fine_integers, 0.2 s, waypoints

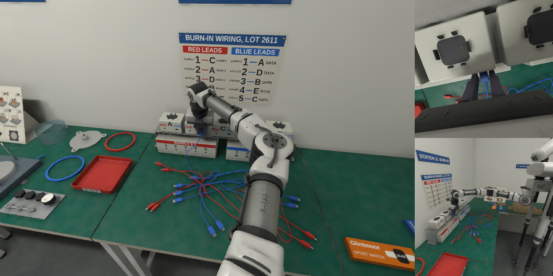R 926 122 150, 23 0 -97, -3 -100 -1, 23. Base. Head 7 39. Camera 255 11 657, 77 10 -63, 13 -99 0
92551,12198,14958,-31173,503,-3598,2272,0,0,0,1259,6754

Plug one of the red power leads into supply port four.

90081,12344,16057,-31164,294,-3603,2272,17,1,-1,1255,6754
